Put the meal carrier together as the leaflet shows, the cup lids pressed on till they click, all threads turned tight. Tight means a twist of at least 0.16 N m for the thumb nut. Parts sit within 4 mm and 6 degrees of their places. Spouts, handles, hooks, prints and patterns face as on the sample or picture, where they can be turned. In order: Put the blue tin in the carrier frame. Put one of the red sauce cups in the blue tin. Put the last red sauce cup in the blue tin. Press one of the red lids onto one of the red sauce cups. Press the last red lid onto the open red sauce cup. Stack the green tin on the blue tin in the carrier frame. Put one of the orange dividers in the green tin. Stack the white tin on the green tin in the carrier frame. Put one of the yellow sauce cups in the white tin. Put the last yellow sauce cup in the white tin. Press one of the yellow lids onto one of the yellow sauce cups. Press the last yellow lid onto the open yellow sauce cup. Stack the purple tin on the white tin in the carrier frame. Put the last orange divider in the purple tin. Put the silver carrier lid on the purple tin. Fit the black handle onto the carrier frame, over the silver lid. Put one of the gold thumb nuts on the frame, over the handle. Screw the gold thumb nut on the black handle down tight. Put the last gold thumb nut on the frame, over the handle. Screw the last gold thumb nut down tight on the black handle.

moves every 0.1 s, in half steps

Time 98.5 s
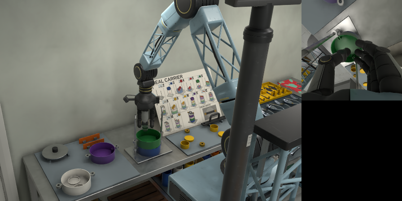C526 R497705602501600497503503600010t500485676i530519678m500519678r470519678e540548541

R435498548498492500500
R426504533500484500500
R413514511500472502500
R402520494498464502500
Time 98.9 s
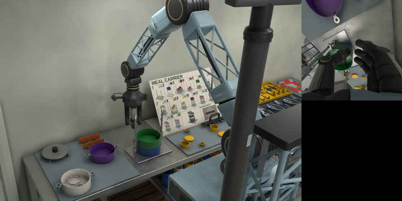C526 R481707607502600496489504599010t500485676i530519678m500519678r470519678e533555546

R396526485498460502500
R393528480498460500500
R395528477498460500500
R395528477498462502500
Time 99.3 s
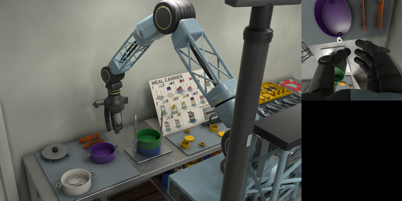C526 R460712603503600495462506592010t500485676i530519678m500519678r470519678e523564549

R399526481498464502500
R403522480498470502500
R416518484500482500500
R433516485
